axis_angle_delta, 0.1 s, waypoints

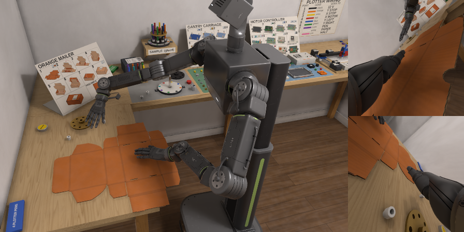R 630 -268 879, 22 15 -96, 29 93 21, 25, tips 47 87 63, 23 121 81, 3 129 85, -15 121 82, -34 105 70. L 400 33 843, 31 -22 -92, -76 53 -38, 24, tips 47 -87 62, 22 -118 85, 3 -128 86, -15 -121 82, -34 -103 72. Base. Camera 522 986 1769, -18 -80 -57, -98 22 1

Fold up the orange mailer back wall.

right position: -0.1 0.1 -3.0; rotation: -0.84 -0.44 -0.31 0.6; thumb: 0.0 0.0 0.0; index: 0.0 -0.1 0.2; ring: 0.0 0.0 0.0; little: 0.0 0.0 0.1
left position: 0.4 -0.2 -4.0; rotation: -0.51 -0.86 -0.01 6.0; gripper: 2.5; thumb: 0.0 0.0 0.0; index: 0.0 -0.3 -0.4; middle: 0.0 0.1 0.1; ring: 0.0 0.0 0.0; little: 0.0 -0.1 -0.1
base: 0.0 0.0 0.0
